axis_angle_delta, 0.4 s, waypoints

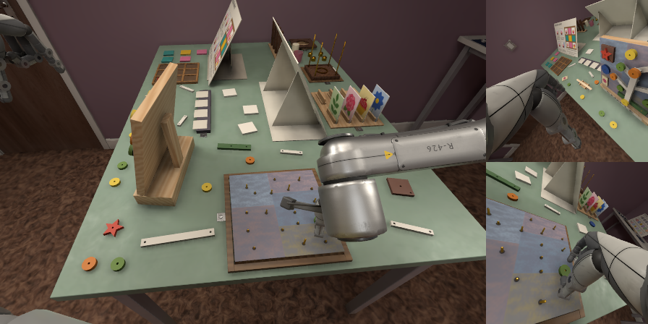R 443 -97 36, 0 0 -100, 98 -22 0, 20, tips 16 26 122, 17 77 124, 7 47 80, -11 44 71. L 469 515 298, 0 0 -100, -100 0 0, 73, tips 9 10 133, 16 -112 134, 6 -47 80, -11 -44 71. Base. Head 12 46. Camera 133 19 515, 68 15 -72, 21 -98 0

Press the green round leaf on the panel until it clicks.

right position: 0.1 -0.2 0.0; rotation: 0.79 -0.61 0.03 0.2; gripper: 0.8; thumb: 0.2 0.9 0.0; index: 0.1 -0.9 0.0; middle: 0.0 0.0 -0.1; ring: 0.0 0.0 0.0
left position: 0.0 0.0 0.0; gripper: 7.3; thumb: 0.0 0.0 0.0; index: 0.0 0.0 0.1; middle: 0.0 0.0 0.0; ring: 0.0 0.0 0.0
